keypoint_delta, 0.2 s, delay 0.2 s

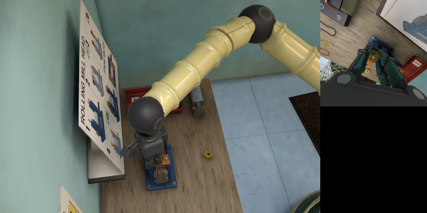R -61 939 441, 0 100 -1, -39 1 92, 25. Camera 1143, -3 84 55, 100 4 0

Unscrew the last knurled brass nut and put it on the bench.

R500501500488499482512500520
